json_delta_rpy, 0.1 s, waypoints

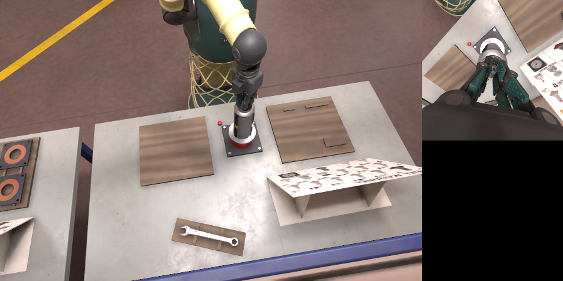R 708 -17 284, 0 1 -100, 81 59 0, 13. Base. Camera 1199 -154 993, -46 1 -89, 13 99 -6

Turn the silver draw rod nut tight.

{"arm": {"position": {"x": 0.2, "y": -0.1, "z": 1.1}, "rotation": {"roll": -1.0, "pitch": -0.4, "yaw": -39.5}, "grip": 0.08}, "base": {"forward": 0.2, "left": 0.1, "turn_left": 0.0}}
